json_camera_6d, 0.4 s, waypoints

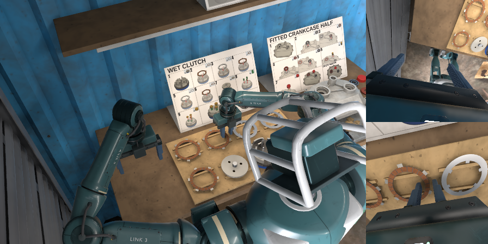R 189 48 1438, 6 69 73, 90 -35 25, 28. L -125 119 982, 6 68 73, 92 -32 22, 110. Base. Camera 1126, -6 -68 -73
{"right": {"position": [0.189, 0.048, 1.438], "rotation": [-0.426, -0.639, 0.641, 0.903, -0.349, 0.251], "gripper": 0.028}, "left": {"position": [-0.125, 0.119, 0.982], "rotation": [-0.387, -0.659, 0.645, 0.920, -0.323, 0.221], "gripper": 0.110}, "base": [0.000, 0.000, 0.000]}

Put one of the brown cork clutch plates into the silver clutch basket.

{"right": {"position": [0.190, 0.053, 1.444], "rotation": [-0.426, -0.640, 0.640, 0.903, -0.349, 0.252], "gripper": 0.028}, "left": {"position": [-0.125, 0.119, 0.982], "rotation": [-0.387, -0.659, 0.645, 0.920, -0.323, 0.221], "gripper": 0.110}, "base": [0.000, 0.000, 0.000]}
